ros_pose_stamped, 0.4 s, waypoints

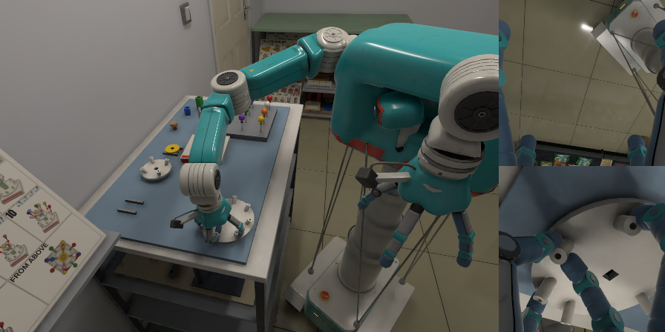R 529 -236 889, -18 -9 -98, -87 -46 20, 4, tips 0 -29 122, 55 0 123, 0 -12 114, -54 0 123. L 430 129 1125, 0 0 -100, 0 -100 0, 126, tips 0 73 123, 73 0 123, 0 -73 123, -73 0 123. Base. Camera 771 155 1473, -52 -57 -64, -72 70 -4
right_pose: {position: {x: 0.5291, y: -0.2359, z: 0.8887}, orientation: {x: 0.853, y: -0.513, z: -0.053, w: 0.085}}
right_gripper: {position: 0.0037}
right_thumb: {thumb_x: 0.0000, thumb_y: -0.0294, thumb_z: 0.1222}
right_index: {index_x: 0.0549, index_y: 0.0000, index_z: 0.1233}
right_middle: {middle_x: 0.0000, middle_y: -0.0122, middle_z: 0.1141}
right_ring: {ring_x: -0.0543, ring_y: 0.0000, ring_z: 0.1233}
left_pose: {position: {x: 0.4295, y: 0.1286, z: 1.1252}, orientation: {x: 1.000, y: 0.000, z: 0.000, w: 0.000}}
left_gripper: {position: 0.1261}
left_thumb: {thumb_x: 0.0000, thumb_y: 0.0727, thumb_z: 0.1231}
left_index: {index_x: 0.0728, index_y: 0.0000, index_z: 0.1231}
left_middle: {middle_x: 0.0000, middle_y: -0.0728, middle_z: 0.1231}
left_ring: {ring_x: -0.0728, ring_y: 0.0000, ring_z: 0.1231}
base: {forward: 0.0000, left: 0.0000, turn_left: 0.000}

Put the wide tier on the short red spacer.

right_pose: {position: {x: 0.5273, y: -0.2442, z: 0.9334}, orientation: {x: 0.854, y: -0.511, z: -0.053, w: 0.086}}
right_gripper: {position: 0.0002}
right_thumb: {thumb_x: 0.0000, thumb_y: 0.0010, thumb_z: 0.1055}
right_index: {index_x: 0.0019, index_y: -0.0020, index_z: 0.1073}
right_middle: {middle_x: 0.0000, middle_y: -0.0293, middle_z: 0.0959}
right_ring: {ring_x: -0.0014, ring_y: -0.0020, ring_z: 0.1063}
